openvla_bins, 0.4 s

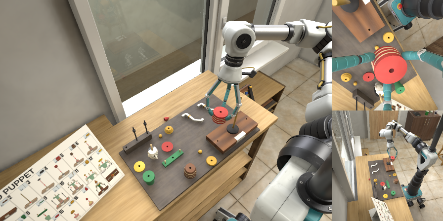R 211 11 870, -8 83 55, -43 47 -77, 52, tips 0 -31 198, 29 17 199, -29 16 199. Base. Camera 950, -7 -64 -76

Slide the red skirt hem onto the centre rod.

160 84 125 129 132 133 54 128 128 128 128 128 128 128 128 128 128 128 128
